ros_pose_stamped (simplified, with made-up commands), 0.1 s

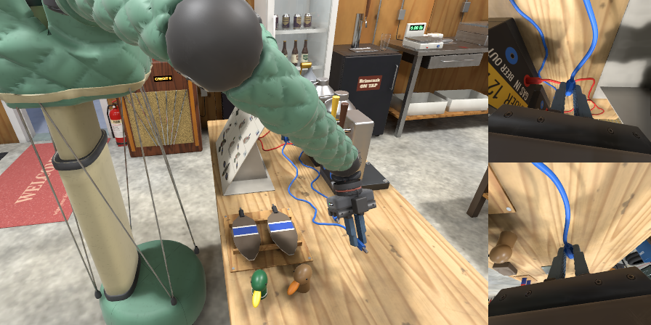R 711 -578 96, 11 -49 -86, 98 22 1, 15. L 673 4 109, 4 41 -91, -98 21 5, 15. Base. Camera 363 -1094 664, 10 85 -51, 99 -13 -2
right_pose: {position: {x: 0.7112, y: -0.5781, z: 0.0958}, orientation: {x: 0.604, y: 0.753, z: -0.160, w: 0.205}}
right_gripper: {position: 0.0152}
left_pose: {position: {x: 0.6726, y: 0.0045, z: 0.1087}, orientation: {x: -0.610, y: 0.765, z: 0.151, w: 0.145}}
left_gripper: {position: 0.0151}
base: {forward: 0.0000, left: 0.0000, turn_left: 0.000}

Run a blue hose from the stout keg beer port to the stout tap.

right_pose: {position: {x: 0.7099, y: -0.5242, z: 0.1008}, orientation: {x: 0.573, y: 0.777, z: -0.155, w: 0.207}}
right_gripper: {position: 0.0002}
left_pose: {position: {x: 0.6841, y: 0.0408, z: 0.1130}, orientation: {x: -0.518, y: 0.829, z: 0.125, w: 0.170}}
left_gripper: {position: 0.0002}
base: {forward: 0.0001, left: -0.0001, turn_left: -0.001}
